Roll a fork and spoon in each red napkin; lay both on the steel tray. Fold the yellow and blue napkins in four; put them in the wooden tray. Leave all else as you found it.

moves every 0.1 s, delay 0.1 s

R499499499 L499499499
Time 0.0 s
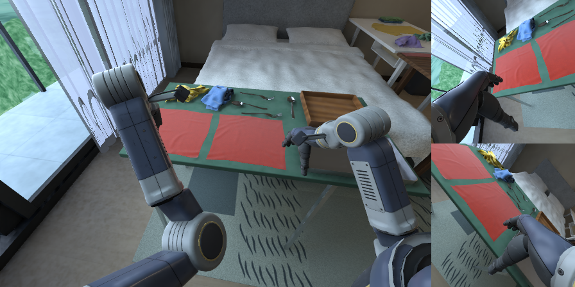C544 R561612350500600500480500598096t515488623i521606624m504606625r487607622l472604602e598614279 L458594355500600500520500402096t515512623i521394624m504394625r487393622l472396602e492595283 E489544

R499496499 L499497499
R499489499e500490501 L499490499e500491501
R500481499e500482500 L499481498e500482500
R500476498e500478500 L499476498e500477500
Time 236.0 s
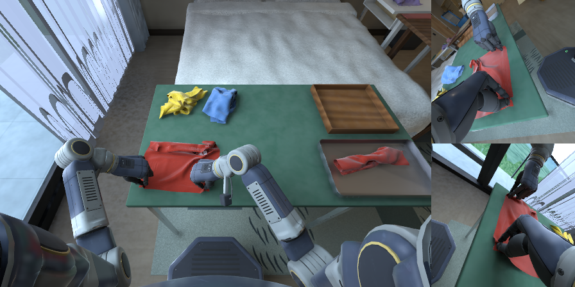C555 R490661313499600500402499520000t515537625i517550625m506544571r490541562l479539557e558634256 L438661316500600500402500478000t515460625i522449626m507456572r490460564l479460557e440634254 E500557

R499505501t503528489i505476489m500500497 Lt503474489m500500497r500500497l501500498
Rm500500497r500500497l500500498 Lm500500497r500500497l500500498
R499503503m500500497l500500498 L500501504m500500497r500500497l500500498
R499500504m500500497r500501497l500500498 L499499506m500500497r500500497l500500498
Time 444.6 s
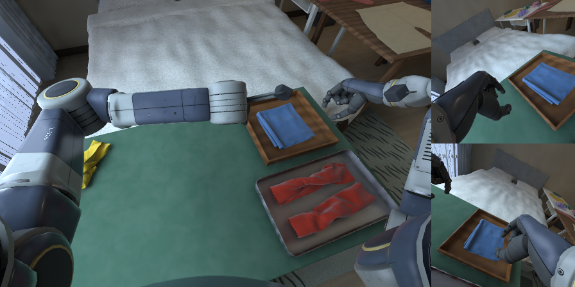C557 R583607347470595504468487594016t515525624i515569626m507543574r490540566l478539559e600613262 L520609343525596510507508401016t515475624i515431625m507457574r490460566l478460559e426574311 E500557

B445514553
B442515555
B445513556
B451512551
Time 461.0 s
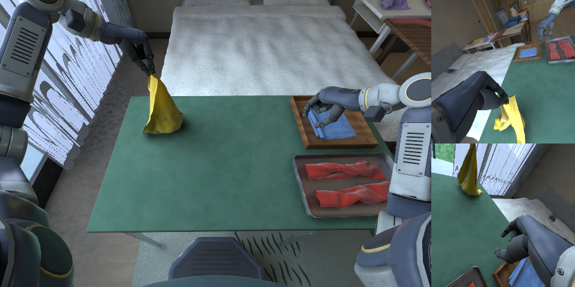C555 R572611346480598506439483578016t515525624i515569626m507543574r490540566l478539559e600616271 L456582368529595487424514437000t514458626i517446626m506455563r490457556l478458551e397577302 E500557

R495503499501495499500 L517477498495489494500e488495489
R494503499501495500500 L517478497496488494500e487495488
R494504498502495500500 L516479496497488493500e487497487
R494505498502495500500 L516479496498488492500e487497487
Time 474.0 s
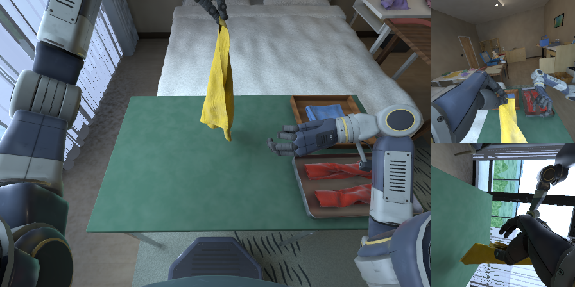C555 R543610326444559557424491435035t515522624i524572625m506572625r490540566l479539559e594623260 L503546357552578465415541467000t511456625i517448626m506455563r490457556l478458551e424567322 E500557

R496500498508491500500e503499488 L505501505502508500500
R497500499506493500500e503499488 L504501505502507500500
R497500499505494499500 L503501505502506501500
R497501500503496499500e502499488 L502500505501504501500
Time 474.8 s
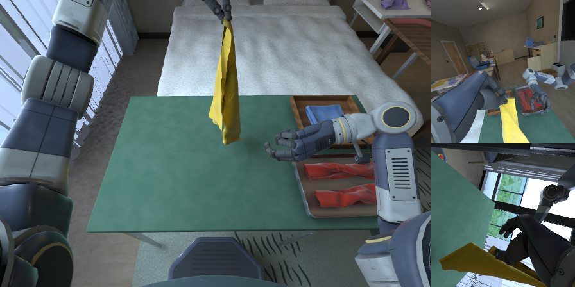C555 R541609324437553556434500425035t515522624i524572625m506572625r490540566l479539559e598620260 L505546358546580462411541479000t511456625i517448626m506455563r490457556l478458551e430563324 E500557

hold
hold
L500501504
hold
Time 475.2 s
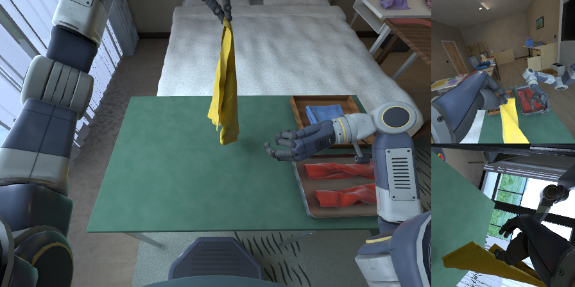C555 R541609324437553556433500425035t515522624i524572625m506572625r490540566l479539559e598620260 L505546357546580462411541479000t511456625i517448626m506455563r490457556l478458551e430563324 E500557

hold
hold
hold
hold
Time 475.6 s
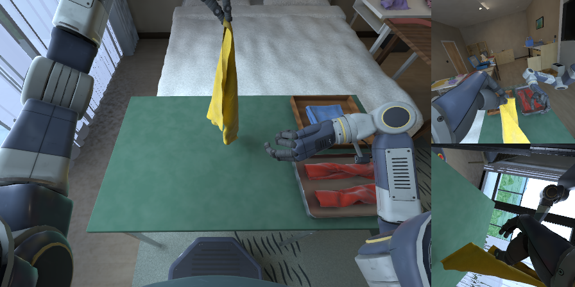C555 R541609324437553556433500425035t515522624i524572625m506572625r490540566l479539559e598620260 L505546357546580462411541479000t511456625i517448626m506455563r490457556l478458551e430563324 E500557

hold
hold
hold
hold
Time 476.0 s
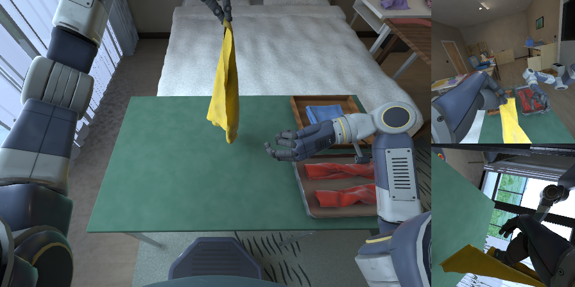C555 R541609324437553556433500425035t515522624i524572625m506572625r490540566l479539559e598620260 L505546357546580462411541479000t511456625i517448626m506455563r490457556l478458551e430563324 E500557

hold
hold
hold
hold
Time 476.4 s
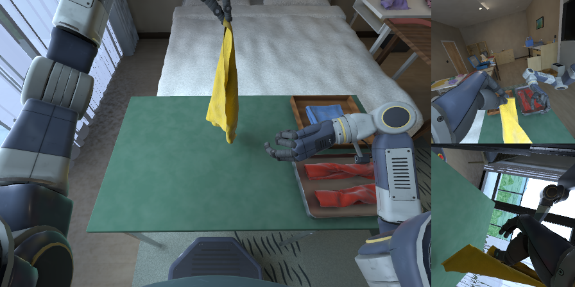C555 R541609324437553556433500425035t515522624i524572625m506572625r490540566l479539559e598620260 L505546357546580462411541479000t511456625i517448626m506455563r490457556l478458551e430563324 E500557

hold
hold
hold
hold
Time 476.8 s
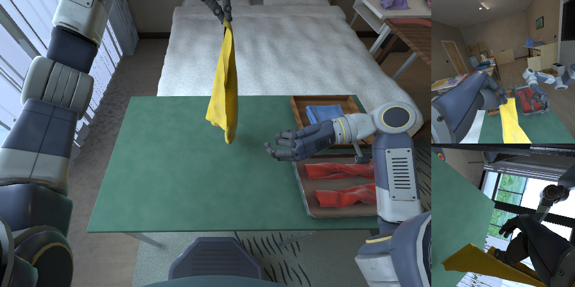C555 R541609324437553556433500425035t515522624i524572625m506572625r490540566l479539559e598620260 L505546357546580462411541479000t511456625i517448626m506455563r490457556l478458551e430563324 E500557

hold
hold
hold
hold
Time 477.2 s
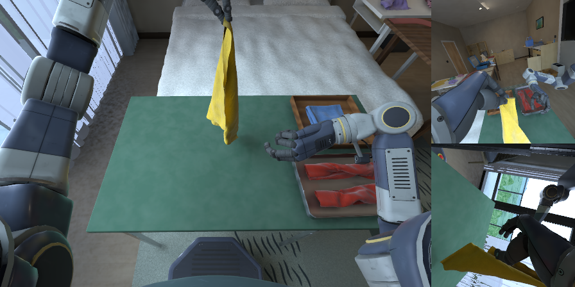C555 R541609324437553556433500425035t515522624i524572625m506572625r490540566l479539559e598620260 L505546357546580462411541479000t511456625i517448626m506455563r490457556l478458551e430563324 E500557

hold
hold
hold
hold
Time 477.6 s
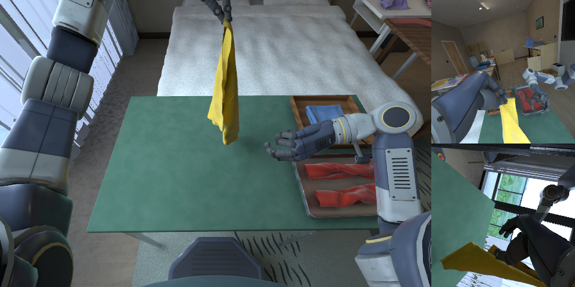C555 R541609324437553556433500425035t515522624i524572625m506572625r490540566l479539559e598620260 L505546357546580462411541479000t511456625i517448626m506455563r490457556l478458551e430563324 E500557

hold
hold
R496501502500502500500t500501500i500498500m500499500
R492501502501505500500t500503500
R487502503501508501500t501511498i500494499m500495499r500500498l500500498
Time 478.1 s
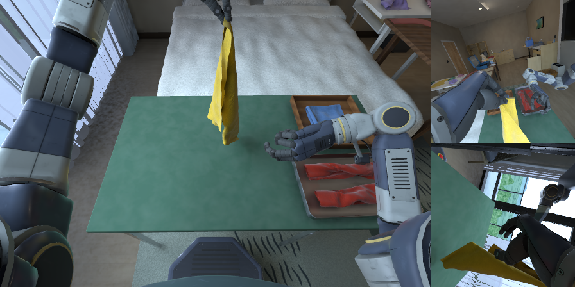C555 R540609324438553558432500427034t515522624i524571625m506571625r490540566l479539559e596621259 L505546357546580462411541479000t511456625i517448626m506455563r490457556l478458551e430563324 E500557

R483502503500510501500t500503500i500498500m500499500r500500499l501500500
R479502503500512500500t501510498i499494499m500495499r500500498l500500499
R476501503501514500500t500495501i500502500m500501501r500500501l500500501e465518477
R475501504501515501500l500500501e459519477
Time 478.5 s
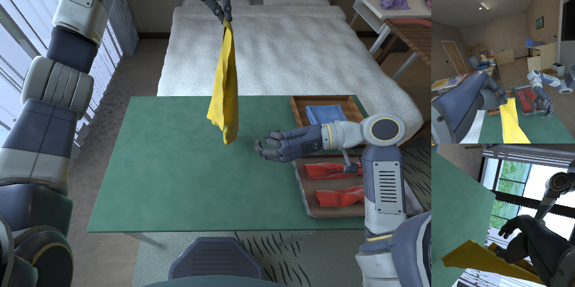C555 R533610325448552568421501439021t516531623i523566625m506567624r490540565l479539558e587627254 L505546357546580462411541479000t511456625i517448626m506455563r490457556l478458551e430563324 E500557

R476500505500515501500e451519479
R478499506500513501500e446516483 L500500505
R482497508502511501500e475506482
R483498508502511500500e513495479
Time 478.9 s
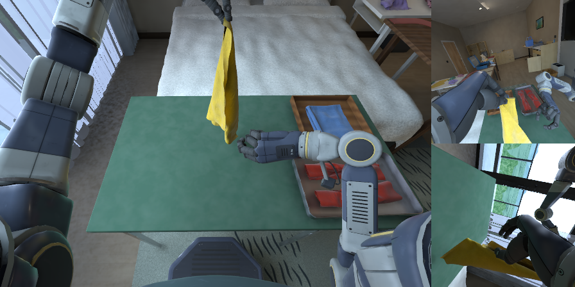C555 R523610326463551578410500457030t515524624i524570625m506569625r490540566l479539559e575632249 L505546358546580462411541479000t511456625i517448626m506455563r490457556l478458551e430563324 E500557

R480501507500512501500e517493479
R477502508500513501500e510494483
R476503512501514501500e511495490
R477504514502514500500e514495496
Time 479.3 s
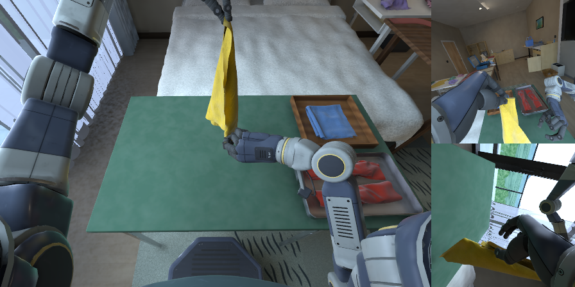C555 R515611328479550584403501475030t515524624i524570625m506570625r490540566l479539559e575631245 L505546358546580462411541479000t511456625i517448626m506455563r490457556l478458551e430563324 E500557

R479506517503514500500e511497501
R482507519503512500500e507499504
R487507522502508500500e502500506
R492507524501505500500e498501507
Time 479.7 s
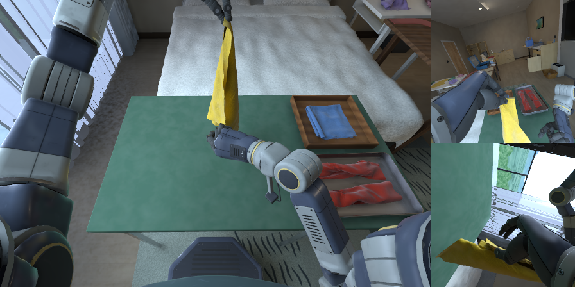C555 R507613334495547588400500494030t515524624i524570625m506570625r490540566l479539559e571633248 L505546358546580462411541479000t511456625i517448626m506455563r490457556l478458551e430563324 E500557

R496507525e498501506
R498506523500502499500e498500504
R499504520e499500502
R500503516e502500500
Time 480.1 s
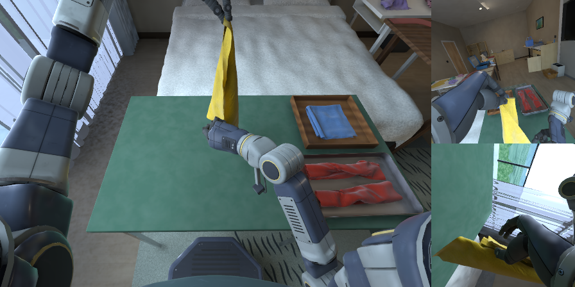C555 R505616342499546589400500499030t515524624i524570625m506570625r490540566l479539559e562634249 L505546358546580462411541479000t511456625i517448626m506455563r490457556l478458551e430563324 E500557

R500501511
hold
hold
hold
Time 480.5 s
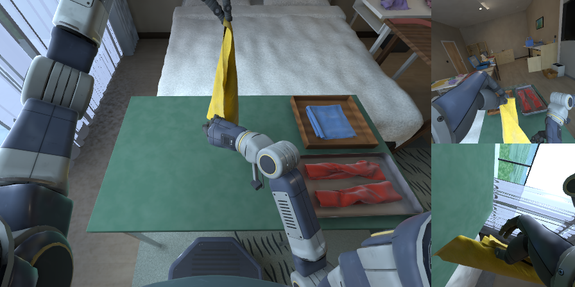C555 R505617344499546589400500499030t515524624i524570625m506570625r490540566l479539559e559634249 L505546358546580462411541479000t511456625i517448626m506455563r490457556l478458551e430563324 E500557

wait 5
R501499507500501500500t500504500i500496500m500495500
R501500508
R502501509t500504500m500495500
R502501509t500504500i500496500m500495500
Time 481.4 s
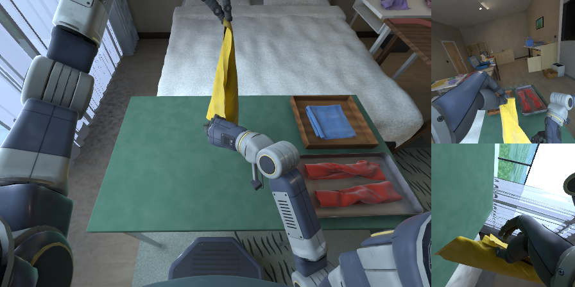C555 R505618345499546589400500499022t515528624i524566625m506565625r490540566l479539559e559634249 L505546358546580462411541479000t511456625i517448626m506455563r490457556l478458551e430563324 E500557

R502501508m500495500
R502500508t499503500i500496500m500495500
Rt499503500i500496500m500495500
R500499507t500503500i500496500m500495500
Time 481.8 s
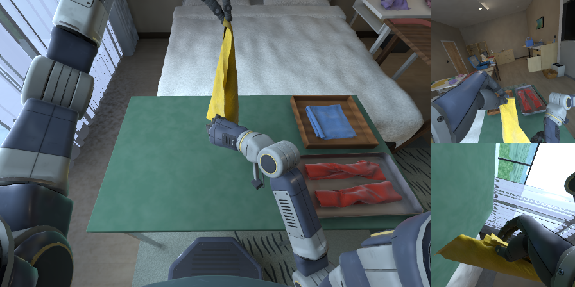C555 R506618345499546589400500499013t515532624i524561625m506559625r490540566l479539559e559634249 L505546358546580462411541479000t511456625i517448626m506455563r490457556l478458551e430563324 E500557

Rt500504500i500496500m500495500
Rt500504500i500496500m500495500
Rt500504500i500496500m500495500
Rt500504500i500496500
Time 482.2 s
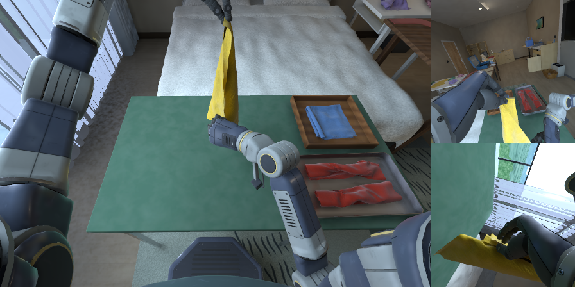C555 R506618345499546589400500499003t515536624i524556625m506552626r490540566l479539559e559634249 L505546358546580462411541479000t511456625i517448626m506455563r490457556l478458551e430563324 E500557

Rt500504500i500496500m500495499
Rt500504500i500495500m500495499
Rt500504500i500495500m500496500
Rt500506500i500495500
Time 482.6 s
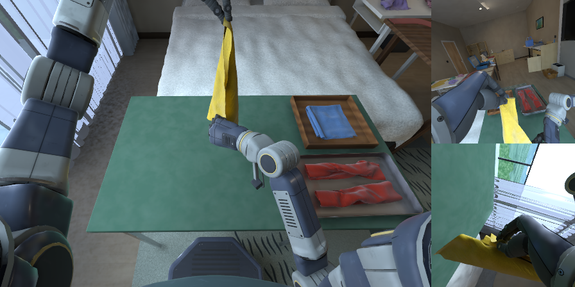C555 R506618345499546589400500499000t515538625i524551626m506550626r490540566l479539559e559634249 L505546358546580462411541479000t511456625i517448626m506455563r490457556l478458551e430563324 E500557

Rt500507500i500495499
Ri499498499m500497498
Rt501515495i498494498m499492496r500500499l500500499
Rt502524490i496489496m499488493r500500497l500500497
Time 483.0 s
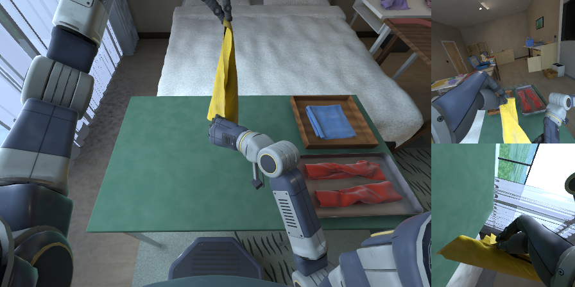C555 R506618345499546589400500499000t515539626i524549625m506550627r490540566l479539559e559634249 L505546358546580462411541479000t511456625i517448626m506455563r490457556l478458551e430563324 E500557

Rt503533486i495485494m498484491l501500497
Rr500500497
R501497504m501486492r500500497l501501498
R502496501499500500500l501500498
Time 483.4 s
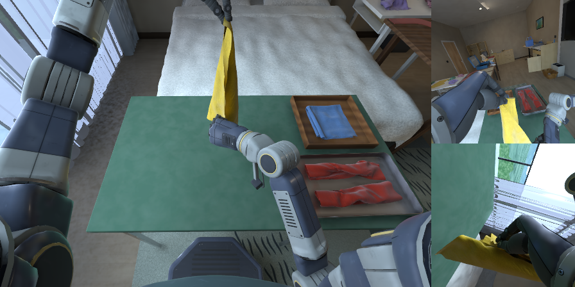C555 R506618345499546589400500499000t515542625i524548625m506549627r490540562l479539556e560634249 L505546358546580462411541479000t511456625i517448626m506455563r490457556l478458551e430563324 E500557

R503494498497500500500r500500497l500500498
R504492496497500499500l500500498
R505491494496500499500r500501497l500500498
R505491492496500500500l500501498
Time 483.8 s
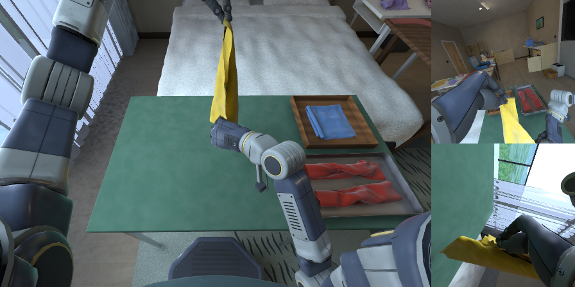C555 R508616340499550586400500499000t515542625i524548625m506549627r490540559l479540553e561634249 L505546358546580462411541479000t511456625i517448626m506455563r490457556l478458551e430563324 E500557

R505491492496500500500r500501498
R505491492496500499500r500501498l500501499
R504491493496500500500l500501499
R504492494496500500500r500501499
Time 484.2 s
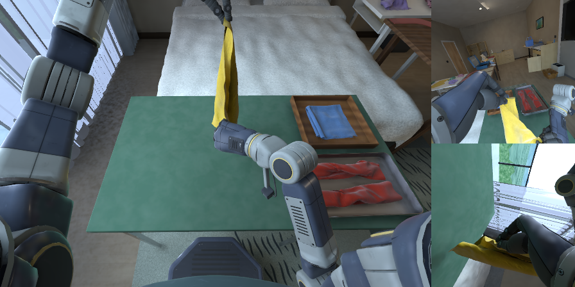C555 R510613335499555584400500499000t515542626i524547625m506549627r490541557l478541552e561634249 L505546358546580462411541479000t511456625i517448626m506455563r490457556l478458551e430563324 E500557

R503494497r499502499l500501499
R502495500498500499500
hold
hold
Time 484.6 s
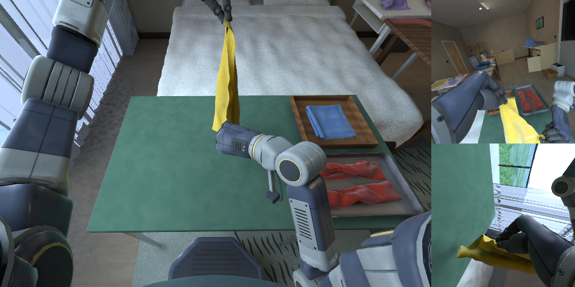C555 R511611332499557582400500499000t515542626i524547625m506549627r490543556l478542551e559634249 L505546358546580462411541479000t511456625i517448626m506455563r490457556l478458551e430563324 E500557

hold
R500498505
hold
hold
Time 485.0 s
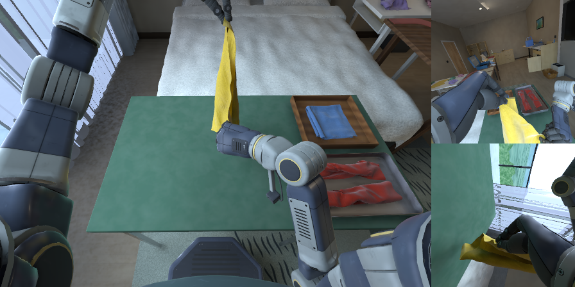C555 R511611332499557582400500499000t515542626i524547625m506549627r490543556l478542551e559634249 L505546358546580462411541479000t511456625i517448626m506455563r490457556l478458551e430563324 E500557

hold
hold
hold
hold
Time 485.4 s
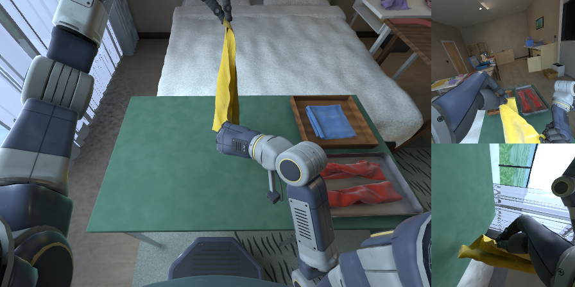C555 R511611332499557582400500499000t515542626i524547625m506549627r490543556l478542551e559634249 L505546358546580462411541479000t511456625i517448626m506455563r490457556l478458551e430563324 E500557

hold
hold
hold
hold
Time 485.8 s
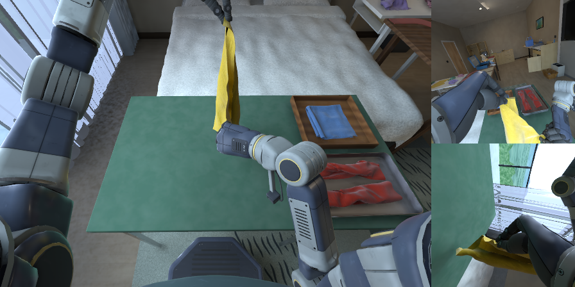C555 R511611332499557582400500499000t515542626i524547625m506549627r490543556l478542551e559634249 L505546358546580462411541479000t511456625i517448626m506455563r490457556l478458551e430563324 E500557

hold
R500498505500500500500
hold
hold
hold
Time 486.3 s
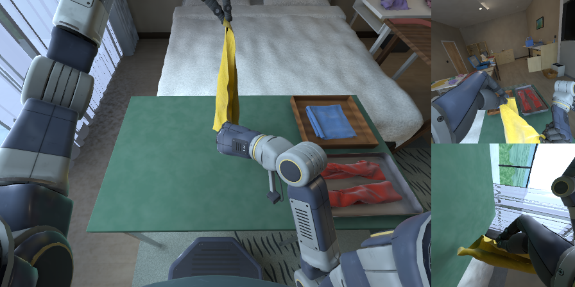C555 R511611332499557582400500499000t515542626i524547625m506549627r490543556l478542551e561634249 L505546358546580462411541479000t511456625i517448626m506455563r490457556l478458551e430563324 E500557

hold
hold
hold
hold
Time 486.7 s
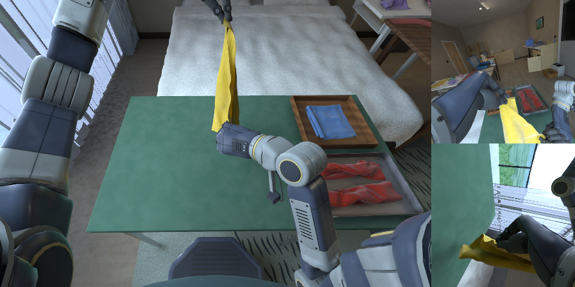C555 R511611332499557582400500499000t515542626i524547625m506549627r490543556l478542551e561634249 L505546358546580462411541479000t511456625i517448626m506455563r490457556l478458551e430563324 E500557

hold
hold
hold
hold
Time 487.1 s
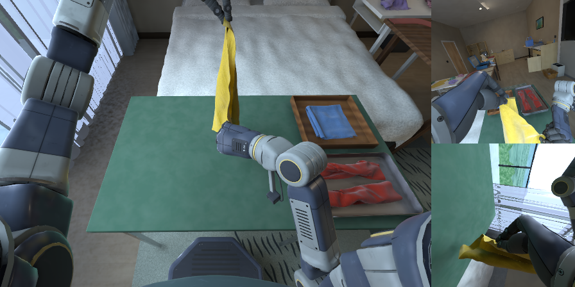C555 R511611332499557582400500499000t515542626i524547625m506549627r490543556l478542551e561634249 L505546358546580462411541479000t511456625i517448626m506455563r490457556l478458551e430563324 E500557

hold
hold
hold
hold
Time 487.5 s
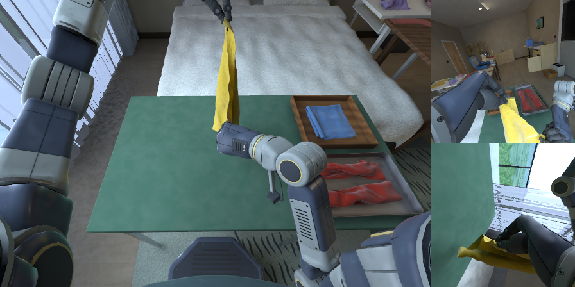C555 R511611332499557582400500499000t515542626i524547625m506549627r490543556l478542551e561634249 L505546358546580462411541479000t511456625i517448626m506455563r490457556l478458551e430563324 E500557

hold
hold
hold
hold
hold
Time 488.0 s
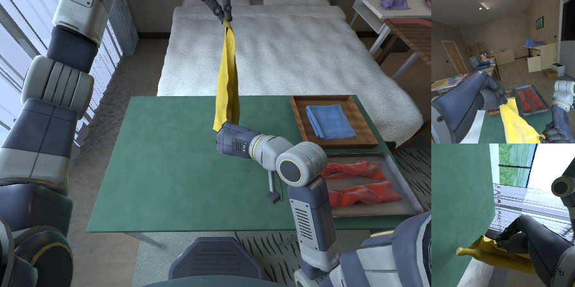C555 R511611332499557582400500499000t515542626i524547625m506549627r490543556l478542551e561634249 L505546358546580462411541479000t511456625i517448626m506455563r490457556l478458551e430563324 E500557

R499497506e525497506
R499498505e544494514
Re553491519
R499498505e545489518
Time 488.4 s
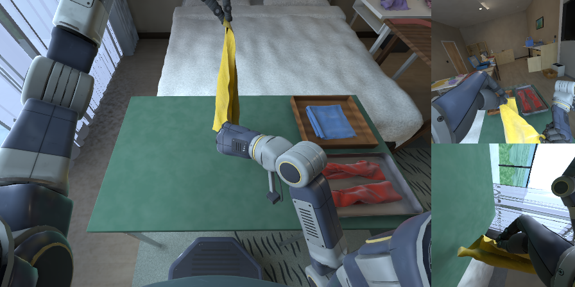C555 R511611332499557582400500499000t515542626i524547625m506549627r490543556l478542551e573632254 L505546358546580462411542479000t511456625i517448626m506455563r490457556l478458551e430563324 E500557

R498499504e537487515
Re533487512
R500500502499499500500 L500501505500498500500
R502499502498499501500 L501501505499496500500
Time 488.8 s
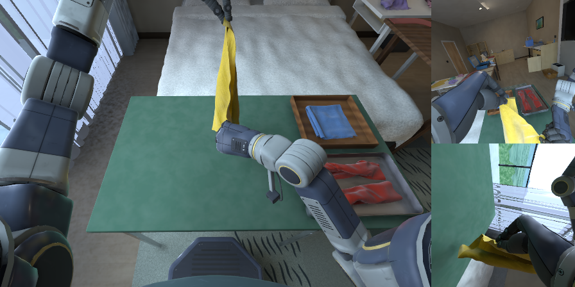C555 R511611332498558582400500498000t515542626i524547625m506549627r490543556l478542551e585628261 L505546358547580462412541478000t511456625i517448626m506455563r490457556l478458551e430563324 E500557

R504498502496499502500 L502502506498493500500
R505497501495499502500 L502503507498490500500
R506497500494499503500 L503504509497488500500
R507496500494499503500 L504504509497486499500e475508491
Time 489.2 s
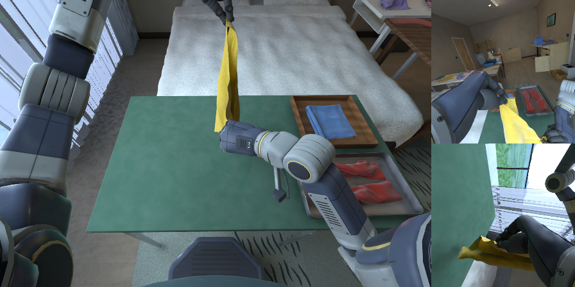C555 R513610331495563578400496497000t515542626i524547625m506548627r490543556l478542551e587627262 L506547359551579466415540465000t511456625i517448626m506455563r490457556l478458551e426567323 E500557

R508495500494499504500 L504504508497485500500e474506490
R508495499493499504500 L503504507496485500500
R508496499493499504500 L504504508496485500500
R508496500493499504500 L504504509497485500500
